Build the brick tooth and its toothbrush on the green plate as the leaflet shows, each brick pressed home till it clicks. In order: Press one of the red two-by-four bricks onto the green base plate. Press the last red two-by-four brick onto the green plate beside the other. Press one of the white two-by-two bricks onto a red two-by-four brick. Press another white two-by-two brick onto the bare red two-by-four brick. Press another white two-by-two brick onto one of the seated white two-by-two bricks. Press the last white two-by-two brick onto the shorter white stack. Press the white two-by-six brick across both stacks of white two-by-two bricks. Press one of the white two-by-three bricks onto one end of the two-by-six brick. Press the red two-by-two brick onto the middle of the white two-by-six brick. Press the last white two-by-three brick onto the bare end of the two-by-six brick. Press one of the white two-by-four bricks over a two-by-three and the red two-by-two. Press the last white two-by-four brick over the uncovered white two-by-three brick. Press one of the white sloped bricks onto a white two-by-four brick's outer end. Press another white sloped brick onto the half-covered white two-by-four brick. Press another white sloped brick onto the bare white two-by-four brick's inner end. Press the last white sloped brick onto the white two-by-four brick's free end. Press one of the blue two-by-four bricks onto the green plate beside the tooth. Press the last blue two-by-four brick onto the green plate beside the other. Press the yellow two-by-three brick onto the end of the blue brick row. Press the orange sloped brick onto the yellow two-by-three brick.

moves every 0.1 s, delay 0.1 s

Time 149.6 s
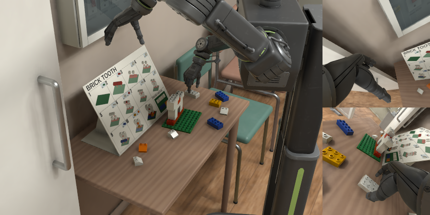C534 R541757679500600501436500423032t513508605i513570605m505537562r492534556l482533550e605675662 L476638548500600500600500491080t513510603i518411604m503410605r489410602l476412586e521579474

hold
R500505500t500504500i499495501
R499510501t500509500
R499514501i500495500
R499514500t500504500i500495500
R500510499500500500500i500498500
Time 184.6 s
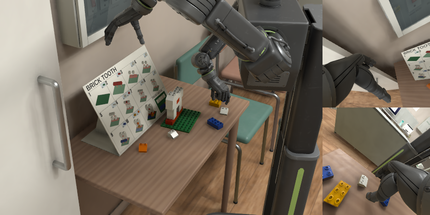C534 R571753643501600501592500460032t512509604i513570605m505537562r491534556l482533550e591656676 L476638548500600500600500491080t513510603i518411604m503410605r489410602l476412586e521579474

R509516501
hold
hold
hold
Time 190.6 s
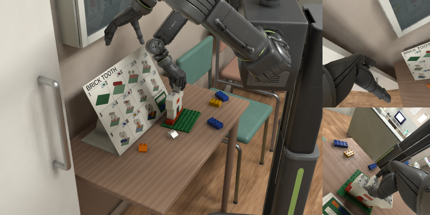C534 R520731638500600500592500461016t513519604i513559605m505537557r492535550l482533546e545639671 L476638548500600500600500491080t513510603i518411604m503410605r489410602l476412586e521578474

R497500497
hold
R500501499
R501503499
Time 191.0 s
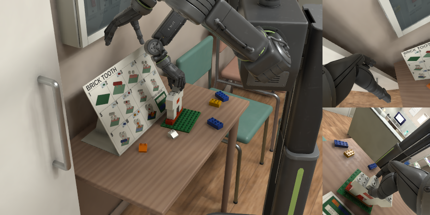C534 R519732637501600500593499462016t513519604i513559605m505537557r492535550l482533546e544639670 L476638548500600500600500491080t513510603i518411604m503410605r489410602l476412586e521578474

R501503499
R501502499
R501501499
hold
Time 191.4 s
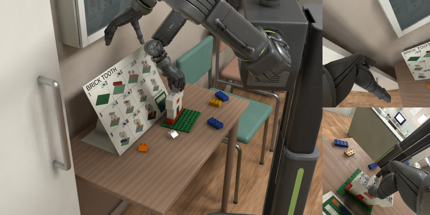C534 R519733637501600500593499462016t513519604i513559605m505537557r492535550l482533546e544640670 L476638548500600500600500491080t513510603i518411604m503410605r489410602l476412586e521578474

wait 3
R501503499t500515496i502485496
R501506499t502529490i504472489m500500499
R501509500t505540480i507461479m500501498r500500499l500501499
R501511500t505540480m500500498r499501498l500501498
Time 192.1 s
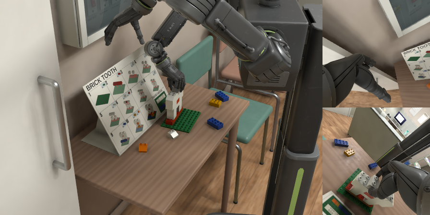C534 R519734637501600500593499462014t513521604i514558605m505537556r492535550l482534545e543640670 L476638548500600500600500491080t513510603i518411604m503410605r489410602l476412586e521578474

Rm500500498
R501508500m500500498r500501498
Rl500501499
hold
hold
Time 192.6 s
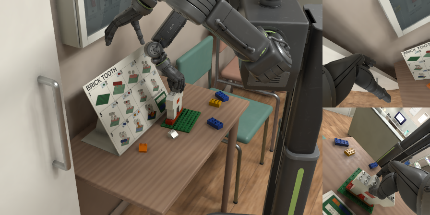C534 R519734637501600500593499462014t513522604i513559605m505537554r492536547l482535543e543641669 L476638548500600500600500491080t513510603i518411604m503410605r489410602l476412586e521578474

R502504500t502521493i503478493
R502501500t500499500i500499500l500499500
R502499500t500499500i500501500
Rt500499500i500502500
R501497499t500499500i500502500
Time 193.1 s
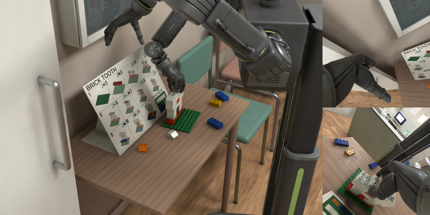C534 R519734637501600500593499462018t512518604i513561605m505537554r492536547l481534543e543641670 L476638548500600500600500491080t513510603i518411604m503410605r489410602l476412586e521578474

R501494499t500499500i500502500
R501487498t501490500i500509500m500499503r500498502l500500501
R501480496500498500500t501489500i500510500m500500505r500498503l501499504
R499473486500488500500t500492500i499507500m500499506r500498506
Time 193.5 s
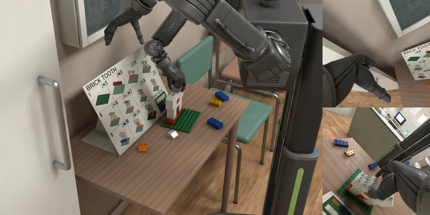C534 R520730637501600500593499463031t513510604i513570605m505537557r492534550l482534545e544639670 L476637548500600500600500491080t513510603i518411604m503410605r489410602l476412586e521578474

R497471472500475500500m500500505l500499502e479483489
R496477458500462500500m500500504l501499502e458481473
R495486450500454500500t500500501r500500502l501499502e443478458
R494496445500449500500r500500502e436482443
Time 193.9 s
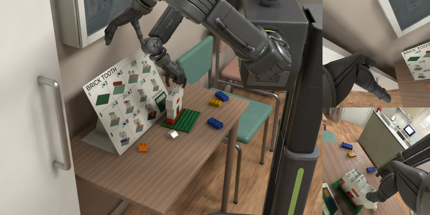C534 R518723626500600500600500497033t513508604i512571605m505536562r492534554l482532548e534634664 L476637548500600500600500491080t513510603i518411604m503410605r489410602l476412586e521578474

R494504445500448500500e439488435
R495514446500449500500l500500501e444497426
R496526449500452500500e452507422
R497544459500462500500e465525429
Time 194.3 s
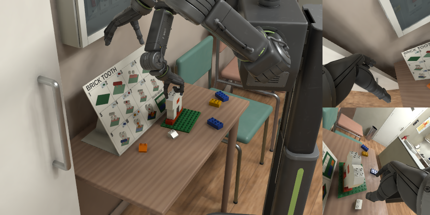C534 R516727609500600501586499552033t513508605i512571605m505536562r492534555l483532549e515631642 L476637548500600500600500491080t513510603i518411604m503410605r489410602l476412586e521578474

R498559471500473500500
R499567483499484501500
R500566492499491501500e503555474
R501554497
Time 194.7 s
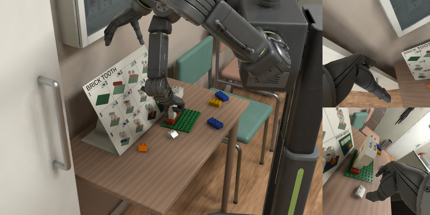C534 R515747601501600501570499571033t513508605i512571605m505536562r492534555l482532549e510646626 L476638548500600500600500491080t513510603i518411604m503410605r489410602l476412586e521578474

R502538499
R502521500
hold
hold
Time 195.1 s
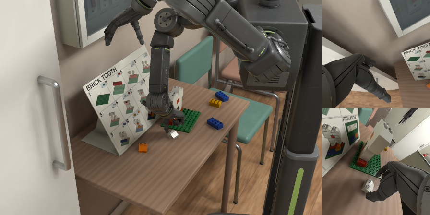C534 R515757601500600500569500572033t513508605i512571605m505536562r492534555l482532549e512654623 L476638548500600500600500491080t513510603i518411604m503410605r489410602l476412586e521578474

hold
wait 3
R500507500t500504500i500494501
R500513499500499500500t500509500e505515497
R500518499i500495500e507520497
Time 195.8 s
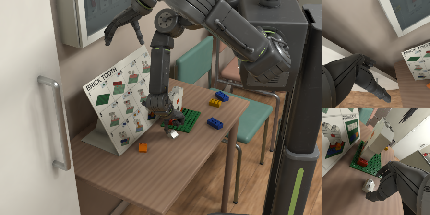C534 R515758601500600500569500572030t513510605i512568605m505536562r492534555l482532549e512656623 L476638548500600500600500491080t513510603i518411604m503410605r489410602l476412586e521578474

R501517499t500504500i500494500e508520498
R501512500t500500499i500498500
R501506500t500508498i501489498m500500499r500500499l500501500
Rt500502500i500498500m500500501r499500500l500501501
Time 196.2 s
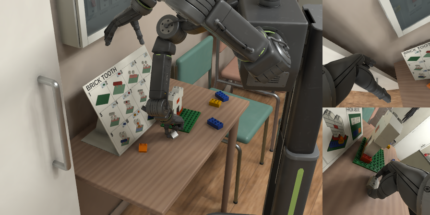C534 R515763600500600500569500573021t513516605i512563606m505536562r492534555l482532549e514661622 L476638548500600500600500491080t513510603i518411604m503410605r489410602l476412586e521578474

Rt500507499i501492498m500500499l500501500
Rt501511498i502489498m500500497r500500497l500500498
Rt500509498i501490498m500500497r500500497
Rt501507499i501493499m500500497l501500498
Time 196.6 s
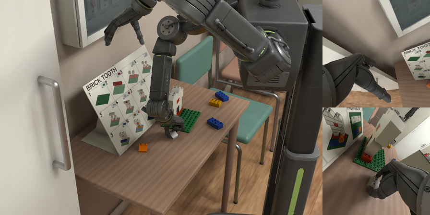C534 R515764600500600500569500573016t513519604i513559605m505536560r491534554l482533549e515661622 L476638548500600500600500491080t513510603i518411604m503410605r489410602l476412586e521578474

Rt500504499i500495499m500500497r500500498l501500498
Rt500503500i500496500r500500498
Rt500502500i500497500r500501498
R500496500500503500500t500504499i500496499l500501499
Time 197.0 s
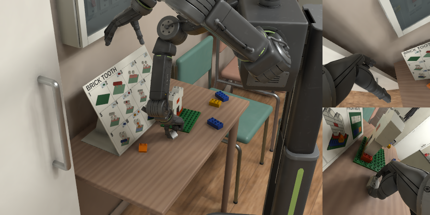C534 R515764600500600500569500573017t513518604i513559605m505537557r492534551l483533546e515661622 L476638548500600500600500491080t513510603i518411604m503410605r489410602l476412586e521578474

R499491501500507500500t501504499
R496485503500517500500t501506499i501494499
R492482505499531500500
R489482506499543499500
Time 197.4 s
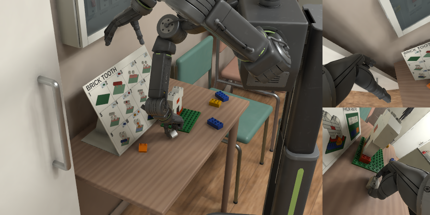C534 R514760601500600500579500561017t513518604i513559605m505536557r492535550l482534546e515659626 L476638548500600500600500491080t513510603i518411604m503410605r489410602l476412586e521578474

R486483507498552499500
R485485508498556499500i500494499
R485486509498558500500
R485486508498558500500
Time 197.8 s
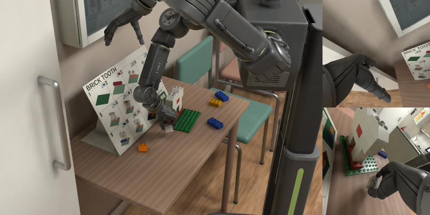C534 R509755603500600498599500513017t513518604i513559605m505536557r492535550l482534546e519657637 L476638548500600500600500491080t513510603i518411604m503410605r489410602l476412586e521578474

R485487508498558501500
R485487508498558501500
R485488509498558502500
R486487509498558502500e527491537
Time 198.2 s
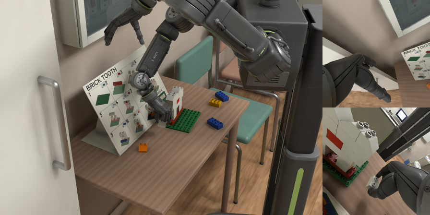C534 R504751605498600497587500450017t513518604i512559605m505536556r492535550l482534546e526656650 L476638548500600500600500491080t513510603i518411604m503410605r489410602l476412586e521578474

R487487509498559502500e528489536
R488487509499559501500
R489487509499559501500
R489486510499558501500
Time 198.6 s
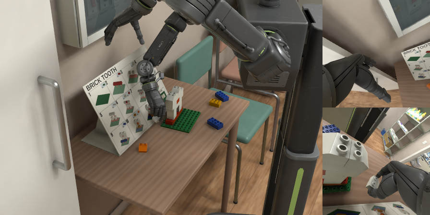C534 R499747609495600499538501407017t513518604i512559605m505536556r492535550l482534546e535652661 L476638548500600500600500491080t513510603i518411604m503410605r489410602l476412586e521578474

R491485511499558502500
R492484511499557501500
R494484510498555501500
R495485508497548501500e484459497
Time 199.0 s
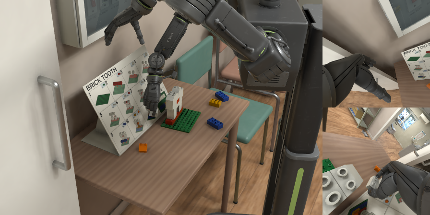C534 R496743613494600502474501403017t513518604i512559605m505536556r492535550l482534546e540643667 L476638548500600500600500491080t513510603i518411604m503410605r489410602l476412586e521578474

R497487508498538501500e487470496
R499490510500529500500e497483500
R500493510501524500500e503492503
R501494508501522500500e505496504
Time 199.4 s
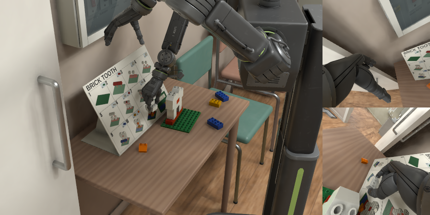C534 R495739616494600502434498425017t513518604i512559605m505536556r492535550l482534546e538635667 L476638548500600500600500491080t513510603i518411604m503410605r489410602l476412586e521578474

R501493508500523500500e507498505
R501489511499533500500e518504511
R503484515498544500500e532511518
R507481521497553500500e542518521
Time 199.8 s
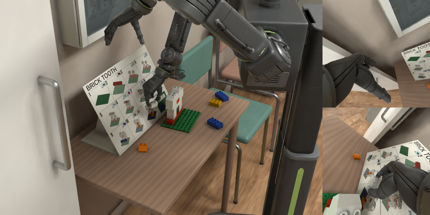C534 R494737618495600503416498446017t513518604i512559605m505536556r492535550l482534546e543636670 L476638548500600500600500491080t513510603i518411604m503410605r489410602l476412586e521578474

R512478526497556500500e546522519
R519476531497556500500t499506499e545519516
R527474535498553500500
R539474539498544500500
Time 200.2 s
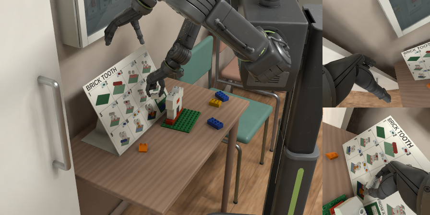C534 R498730627497600501400497505017t513518604i512559605m505536556r492535550l482534546e558641676 L476638548500600500600500491080t513510603i518411604m503410605r489410602l476412586e521578474

R549477541499533500500
R555488539499520499500
R553500534499510498500
R540513523
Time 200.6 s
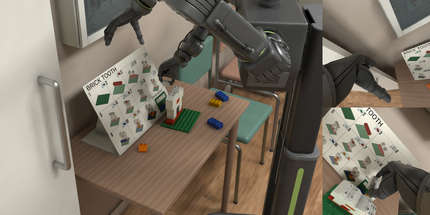C534 R516724641499600500409499540017t512518604i512559605m505536556r492535550l482534546e577638681 L476637548500600500600500491080t513510603i518411604m503410605r489410602l476412586e521578474

R524520513
R511521505
R504516501
R502510500
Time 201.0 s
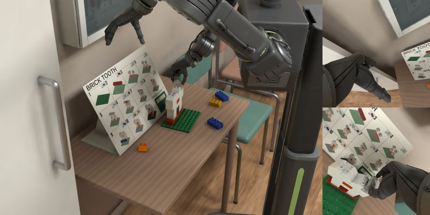C534 R521730644500600500409500541017t512518604i512559605m505536556r492535550l482534546e579638681 L476638548500600500600500491080t513510603i518411604m503410605r489410602l476412586e521579474

hold
hold
hold
hold
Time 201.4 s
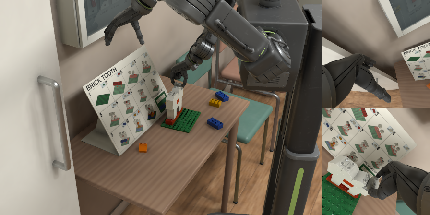C534 R522731645500600500409500541017t512518604i512559605m505536556r492535550l482534546e579638681 L476637548500600500600500491080t513510603i518411604m503410605r489410602l476412586e521578474

Rt501506500
hold
hold
hold
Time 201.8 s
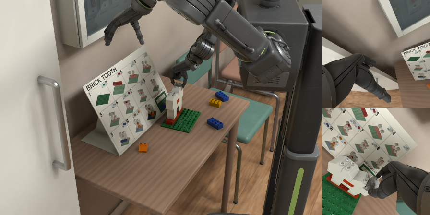C534 R522731645500600500409500541017t512518605i512559605m505536556r492535550l482534546e579638681 L476638548500600500600500491080t513510603i518411604m503410605r489410602l476412586e521579474

R501499498
R501499496
R500499494500499500500
R500499494
R501500496
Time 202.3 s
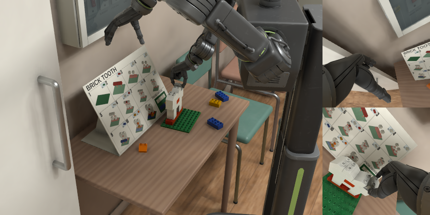C534 R522731643500600500409500541017t512518605i512559605m505536556r492535550l482534546e578639681 L476638548500600500600500491080t513510603i518411604m503410605r489410602l476412586e521579474

R501501498
R501503499
R501503499
R501502499
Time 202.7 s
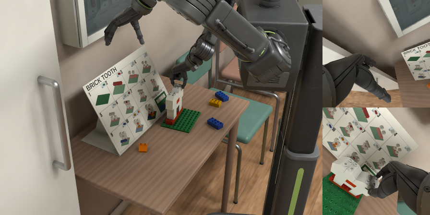C534 R522732643500600500409500540016t512519605i512559605m505536556r492535550l482534546e577639681 L476638548500600500600500491080t513510603i518411604m503410605r489410602l476412586e521578474

hold
R501501499
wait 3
R501504499t502516496i502485496
R501507499t504530489i505471489
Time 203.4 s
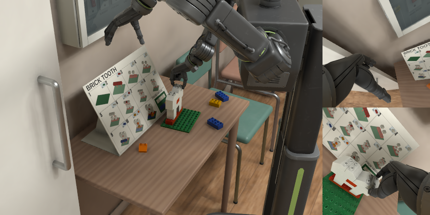C534 R522733643500600500409500540016t512519605i512559605m505536556r492535550l482534546e577639680 L476638548500600500600500491080t513510603i518411604m503410605r489410602l476412586e521579474

R501509499t506541478i508461478m500501499r500501499l500500499
R501511499i508461478m500501498r500501498l500500498
Rt507541479i509460477
R500508500t507540479m500500498r500501498l500501498
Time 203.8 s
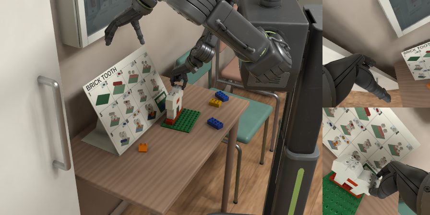C534 R522734643499600500409500540014t512521604i512558605m505537555r492535549l482534544e576640680 L477637548500600500600500491080t513510603i518411604m503410605r489410602l476412586e521578474

Rt506539480m500500498
hold
hold
R500503500t503522493i504477493
R500500500t501500500i500500501m500500501
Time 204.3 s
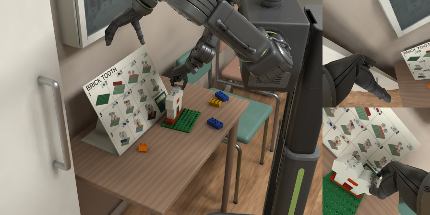C534 R522734643499600500409499541014t511521604i512559605m505537553r492536548l482535543e576640680 L477638548500600500600500491080t513510603i518411604m503410605r489410602l476412586e521579474

R500499500t500499500i500501500
R500499500t500499500i500502500
R501497500t500499500
R501494499t500499500i500502500
